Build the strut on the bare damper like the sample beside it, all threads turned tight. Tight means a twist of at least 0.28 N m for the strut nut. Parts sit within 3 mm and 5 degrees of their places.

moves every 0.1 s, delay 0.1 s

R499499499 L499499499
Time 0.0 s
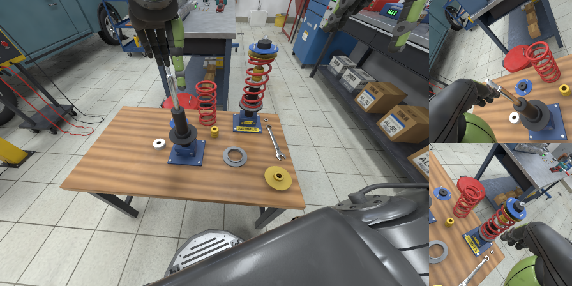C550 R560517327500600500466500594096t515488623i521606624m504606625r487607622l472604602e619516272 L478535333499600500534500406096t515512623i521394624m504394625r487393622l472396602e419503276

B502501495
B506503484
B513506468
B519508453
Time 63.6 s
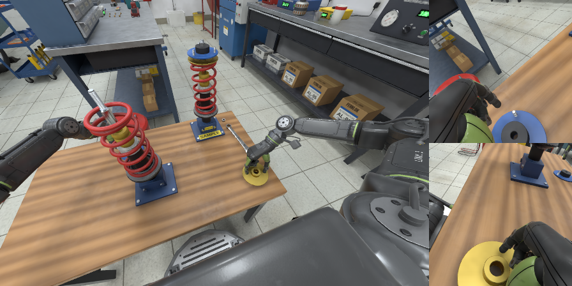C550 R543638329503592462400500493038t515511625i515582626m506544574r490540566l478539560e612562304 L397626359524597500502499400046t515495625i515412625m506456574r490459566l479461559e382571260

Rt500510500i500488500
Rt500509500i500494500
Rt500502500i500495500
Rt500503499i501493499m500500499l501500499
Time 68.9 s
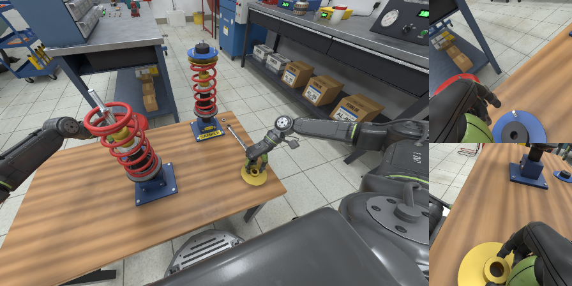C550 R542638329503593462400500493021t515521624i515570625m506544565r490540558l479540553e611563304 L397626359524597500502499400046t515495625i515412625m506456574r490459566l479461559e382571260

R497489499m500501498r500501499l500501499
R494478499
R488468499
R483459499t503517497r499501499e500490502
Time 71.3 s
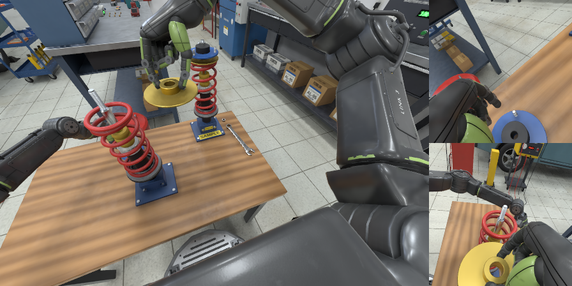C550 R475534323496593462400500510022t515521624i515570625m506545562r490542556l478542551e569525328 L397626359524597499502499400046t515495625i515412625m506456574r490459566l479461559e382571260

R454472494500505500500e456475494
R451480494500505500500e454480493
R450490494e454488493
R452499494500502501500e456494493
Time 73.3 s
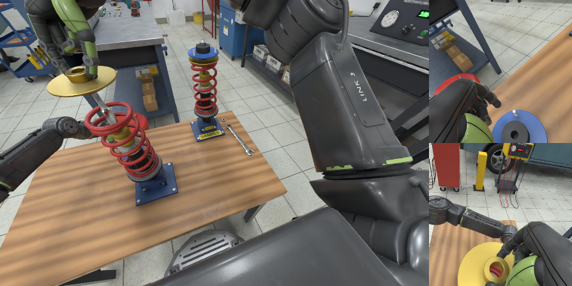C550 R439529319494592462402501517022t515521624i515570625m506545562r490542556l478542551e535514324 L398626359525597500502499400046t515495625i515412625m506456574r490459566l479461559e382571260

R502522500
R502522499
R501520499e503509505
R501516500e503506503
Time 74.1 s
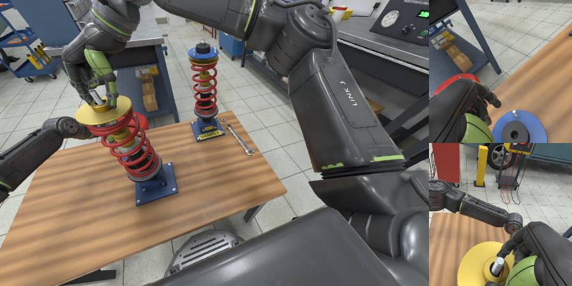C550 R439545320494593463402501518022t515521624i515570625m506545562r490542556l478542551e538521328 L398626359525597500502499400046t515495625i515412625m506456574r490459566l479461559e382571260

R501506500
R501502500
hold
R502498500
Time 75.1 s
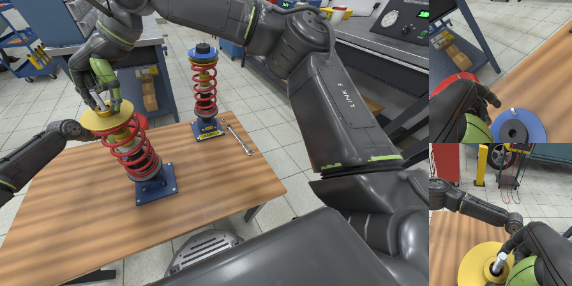C550 R439548320494593463402501518023t515520624i515571625m506545562r490543556l478542551e539523329 L398631359525597499501499400046t515495625i515412625m506456574r490459566l479461559e383573260

R503491504t500488500i500513500m500499505r500500503l501498502 L501522500
R507484508t500492500i500510500m500499506r500499503l501498503 L501515499
R515481514i500506500m500500506r500498507l500498506 L500506499
R524482520m500500506r500499503l500499505 L501501499
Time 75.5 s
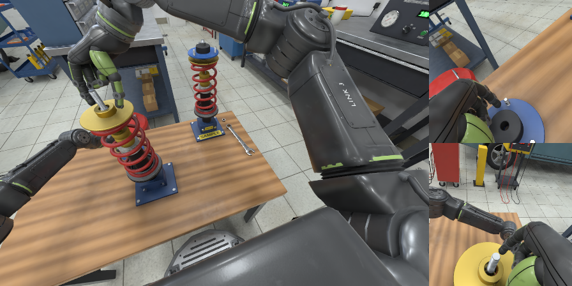C550 R440545322494593462402501518038t515510625i515583626m506544566r490542558l479540553e539522329 L398641359525597499501499400046t515495625i515412625m506456574r490459566l479461559e386578261

R534487524501502500500m500500505r500500502e524498502
R542494525501503500500m500499504r500500502l501500502e533500502
R547502523502503499500m500500502e539505502
R549507520502504499500r500500502l500500502e542509501
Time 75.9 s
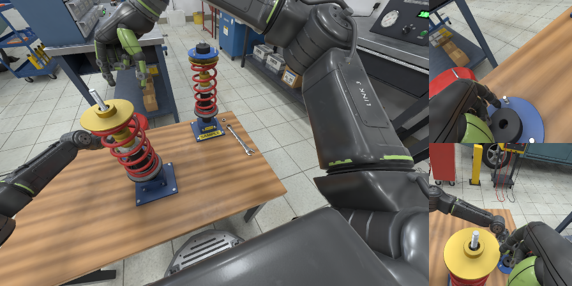C550 R453540332493593464402501520039t515510624i515584626m506544573r490541562l478539558e549522329 L398642359525597499501499400046t515495625i515412625m506456574r490459566l479461559e386578261

R550511516503504500500r500500502l500500501e545511499
R550515512503504499500r500500502e546512495
R550517508503505499500e547513492
R550518504503505499500r500499501e546514489
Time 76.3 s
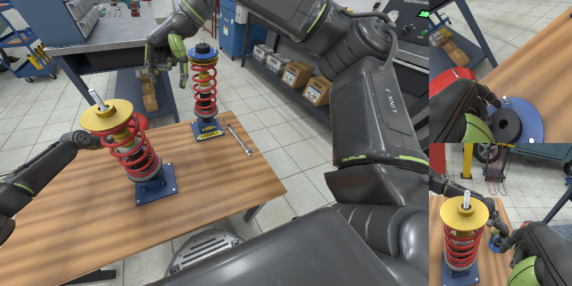C550 R474545340492594468403501526039t515510624i515584626m506544574r490541565l478539559e569526329 L398641359524597499501499400046t515495625i515412625m506456574r490459566l479461559e386578261

R549520501503505499500e546515485
R548523498503505499500e545516481
R548524496503506499500
R546523494503505499500
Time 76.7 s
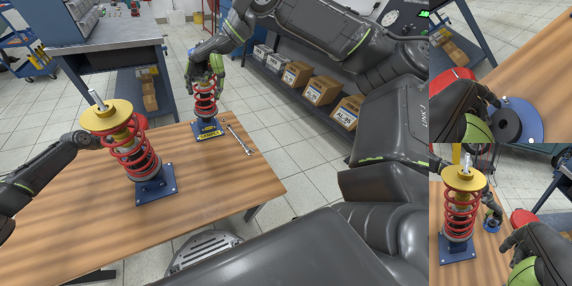C550 R498555341490596474406500535039t515510624i515584626m506544574r490540566l478539559e595535319 L398641359524597499501499400046t515495625i515412625m506456574r490459566l479461559e386578261

R546524493503505498500
R545526493502505498500
R545526493502505498500
R544526493503504499500
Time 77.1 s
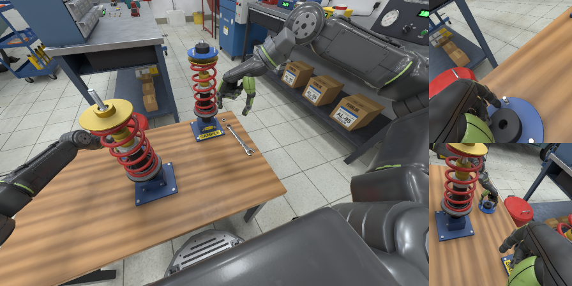C550 R515565339490597478409500542039t515510624i515584626m506544574r490540566l478539559e607541309 L397641359524597499501499400046t515495625i515412625m506456574r490459566l479461559e386578261

R544527494503504499500
R544527495502503498500
R543526496501502499500
R541524497
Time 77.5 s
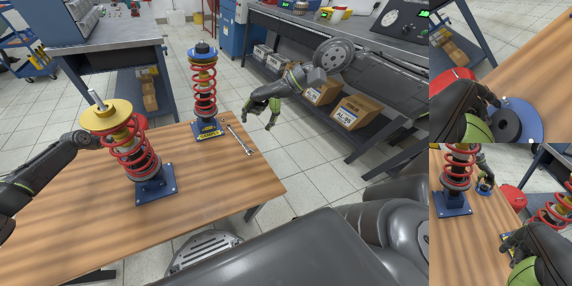C550 R534578337490598483412500547039t515510624i515584626m506544574r490540566l478539559e620548292 L397641359524597499501499400046t515495625i515412625m506456574r490459566l479461559e385578261

R533518498500501499500
R523512498
R511506499
hold
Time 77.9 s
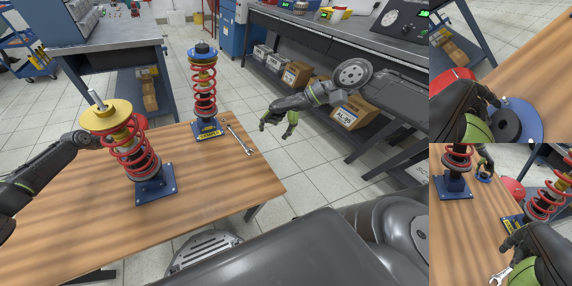C550 R549586336490598483413500549039t515510624i515584626m506544574r490540566l478539559e625551280 L397641359524597499501499400046t515495625i515412625m506456574r490459566l479461559e385578261

hold
hold
hold
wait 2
R499498499
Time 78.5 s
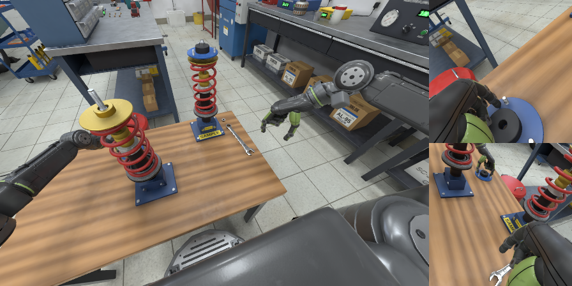C550 R549587336491598483413500549039t515510624i515584626m506544574r490540566l478539559e625551280 L397641359524597499501499400046t515495625i515412625m506456574r490459566l479461559e386578261

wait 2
R499499499
hold
Lt500489500i500512500
hold
Lt500490500i500512500
Lt500492500i500505500
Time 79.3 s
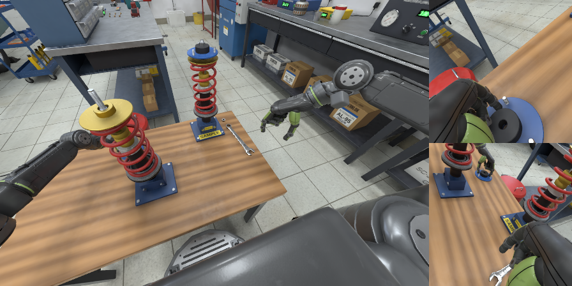C550 R549587336491598483413500549039t515510624i515584626m506544574r490540566l478539559e625551280 L397641359524597499501499400034t515487625i515421625m506456574r490459566l479461559e385578261

Lt500498499i500505499
Lt501489498i501515497m500500497r500500498l500500498
Lt502479496i503524495r500500497l501500497
Lt502477495i503524494m500500497
Lt502474494i503526493m500500497r500500497l501499497
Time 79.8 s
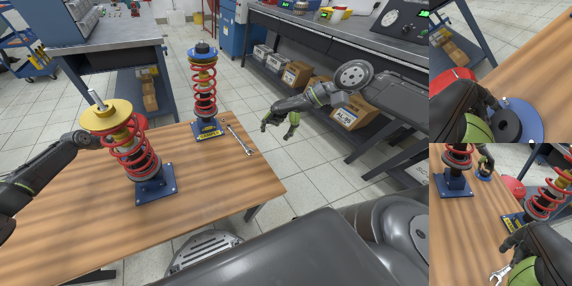C550 R549587336491598483413500549039t515510624i515584626m506544574r490540566l478539559e625551280 L397641359524597499501499400028t515484624i516426625m506456571r490459564l479461557e386578261

Lt502473494m500500497r500500497
Li503526493m500500497l500500498
Lm500500497r499500497l500500498
hold
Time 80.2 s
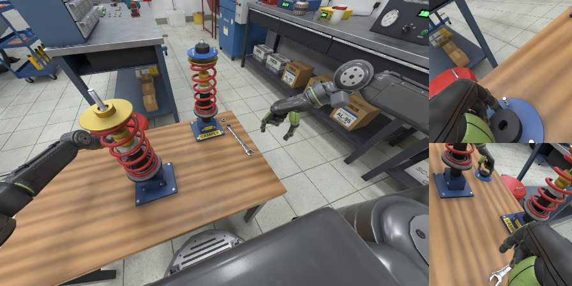C550 R549587336491598483413500549039t515510624i515584626m506544574r490540566l478539559e625551280 L397641359524597499501499400028t515484624i515426625m506456568r491459561l479460554e386578261

Lm500500497r500499497l500499498
hold
Lm501500497r500499498l500499498
hold
L500493499m500499498r499499499l500499499
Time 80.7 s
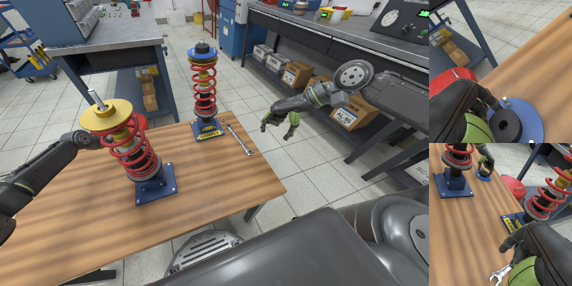C550 R549587336491598483413500549039t515510624i515584626m506544574r490540566l478539559e625551280 L397641359524597499501499400028t515484624i516426625m506456564r490459557l479459552e386578261

L500484499
L499471501
L499459501e492480499
L500451503e492475501
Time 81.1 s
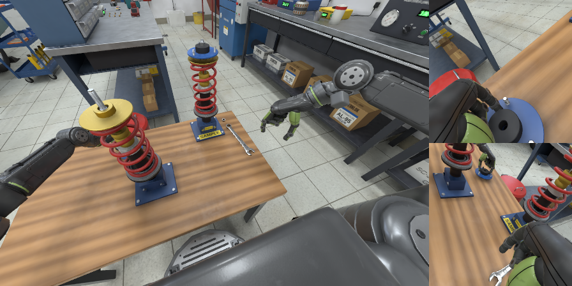C550 R549587336491598483413500549039t515510624i515584626m506544574r490540566l478539559e625551280 L398636359524597499501499400029t514484624i516426625m506455562r490458556l478458551e384576261

L503446504
L507445504500499500500
L511443504
L516445502500498500500
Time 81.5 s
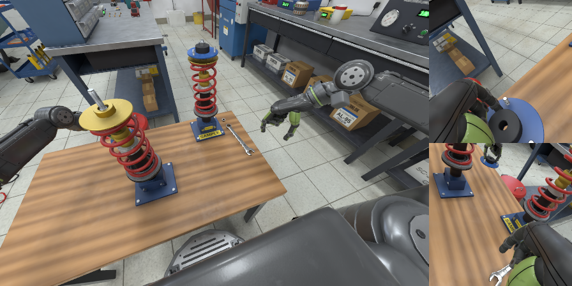C550 R549587336491598483413500549039t515510624i515584626m506544574r490540566l478539559e625551280 L399611361524597500503499400029t514484624i516426625m506455562r490458556l478458551e381563262

L521446500
L525448498500498500500e501475505
L528451497t504473494r500499499e502474505
L531452495500499500500
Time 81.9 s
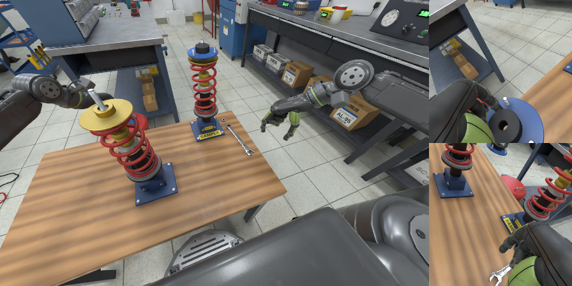C550 R549587336491598483413500549039t515510624i515584626m506544574r490540566l478539559e625551280 L407592362524597501505499400029t514484624i516426625m506455562r490458556l478458551e381556263

L533454493499499500500
L534454492500498500500
L535456492
L535457491500499499500
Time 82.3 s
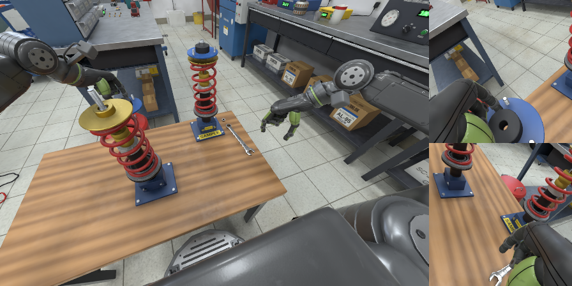C550 R549587336491598483413500549039t515510624i515584626m506544574r490540566l478539559e625551280 L422572360524597501508499400029t515484624i516426625m506455562r490457556l478458551e383546266

L536458490
L538458490500499500500e516473512
L538460490e518473512
L539461489499499500500e520473511
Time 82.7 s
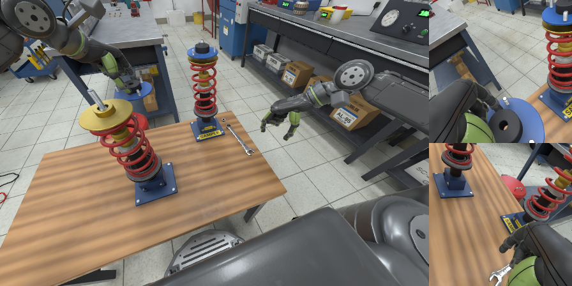C550 R549587336491598483413500549039t515510624i515584626m506544574r490540566l478539559e625551280 L438555356524597502509500400029t515484624i516426625m506455562r490457556l478458551e389536271

L539463488e522474511
L540463488500498500500e524474510
L542465488e527474510
L544467487e529475509
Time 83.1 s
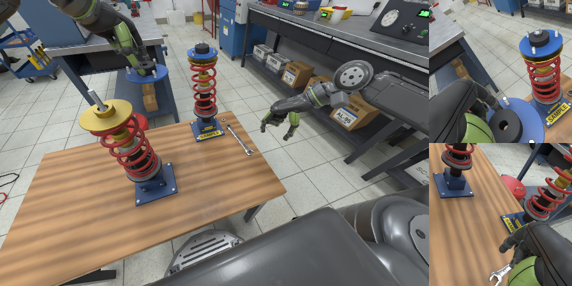C550 R549587336491598483413500549039t515510624i515584626m506544574r490540566l478539559e625551280 L455540352524597502512499401029t515484624i516426625m506455562r490457556l478458551e398525276

L545471486500499500500e531476509
L548476486e533478508
L549482486500499499500e535480507
L549489485
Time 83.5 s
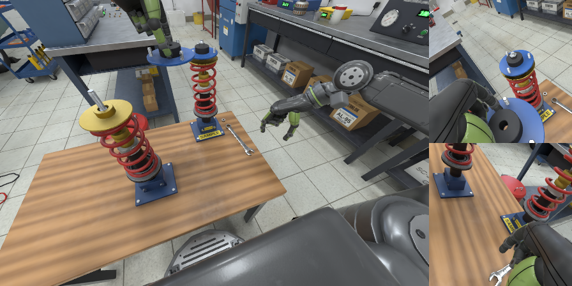C550 R549587336491598483413500549039t515510624i515584626m506544574r490540566l478539559e625551280 L475528347524597502513499401029t515484624i516426625m506455562r490457556l478458551e411515280

L549496485500499500500
L543500487
L532502490
L518500493
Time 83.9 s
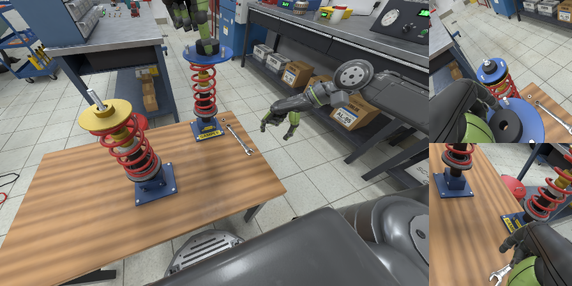C550 R549587336491598483413500549039t515510624i515584626m506544574r490540566l478539559e625551280 L496526342524597503514499401029t515484624i516426625m506455562r490457556l478458551e425509283

L506499496
hold
hold
hold
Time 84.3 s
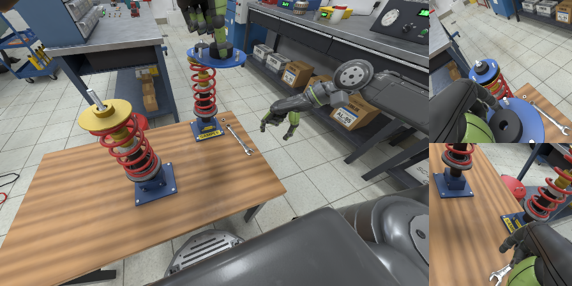C550 R549587336491598483413500549039t515510624i515584626m506544574r490540566l478539559e625551280 L502526340524597503514499401029t515484624i516426625m506455562r490457556l478458551e428509283

hold
hold
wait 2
B500500503
B500500512
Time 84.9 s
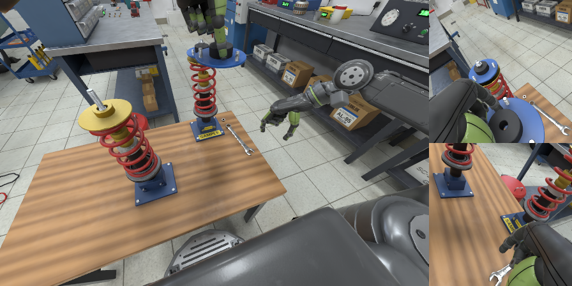C550 R549587336491598483413500549039t515510624i515584626m506544574r490540566l478539559e625551280 L502526340524597503514499401029t515484624i516426625m506455562r490457556l478458551e428509283

B500500525
B500500538
B500500550
B499499560
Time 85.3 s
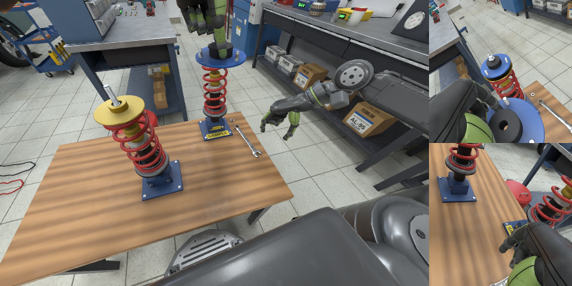C550 R549587336491598483413500549039t515510624i515584626m506544574r490540566l478539559e625551280 L501526340524597503514499401029t515484624i516426625m506455562r490457556l478458551e428509283

B499499567
B499500571
B500500575
B500499576
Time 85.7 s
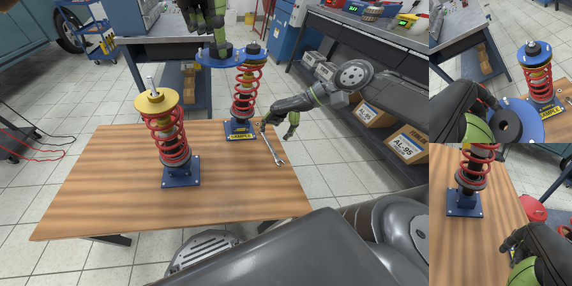C550 R549587336491598483413500549039t515510624i515584626m506544574r490540566l478539559e626551276 L501526340524597503514499401029t515484624i516426625m506455562r490457556l478458551e430509285

L498498499 B500499574
B499500567
B499500561
L499497497 B500499552
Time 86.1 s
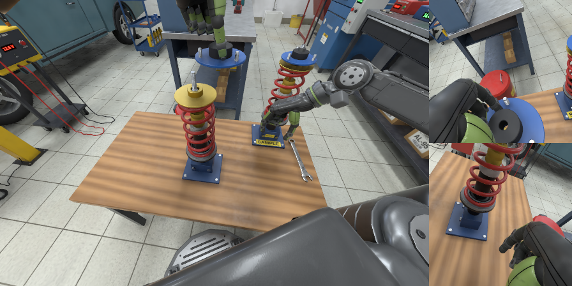C550 R549587336491598483413500549039t515510624i515584626m506544574r490540566l478539559e626551277 L501527340524597503514499401029t515484624i516426625m506455562r490457556l478458551e430509285

B500499542
B500500530
B500500517
hold
